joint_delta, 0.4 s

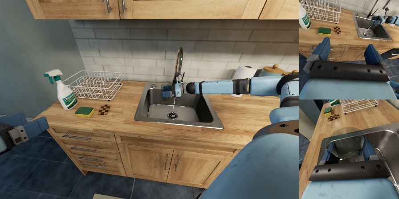R joints 50 86 -72 98 3 28 -108, 584 -528 115, 72 64 -26, 66 -75 0, 65. L joints 75 52 -77 128 43 -28 -134, 534 85 265, 53 -80 -26, -82 -57 9, 94. Torso joints 334. Camera 137 -54 510, 64 -50 -58, -61 -79 0

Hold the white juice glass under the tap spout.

R457586487497649541382492 L500500500500500499500500
